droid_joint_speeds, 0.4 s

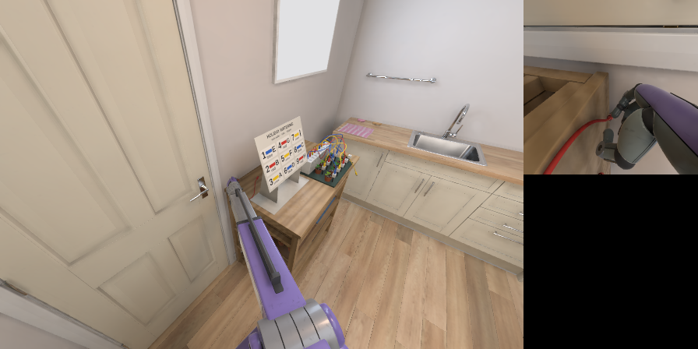R joints 21 78 199 -28 -19 -31, 821 -349 928, 21 -75 -62, 97 25 3, 7, tips 18 30 104, 18 66 105, 6 36 86, -9 31 78, -18 33 69. Torso joints 700. Base. Head -40 36. Camera 24 114 1696, 62 -52 -59, -64 -77 0

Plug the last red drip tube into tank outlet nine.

[0.21, 0.07, 0.033, 0.91, 0.04, -1.03, 0.93, 0.000, 0.000, 0.000, 0.000, -0.002, 0.000, 0.000, 0.000, 0.000, 0.000, 0.000, 0.000, 0.000, 0.000, 0.000, 0.000, 0.000, 0.000, 0.000, 0.00, 0.00]
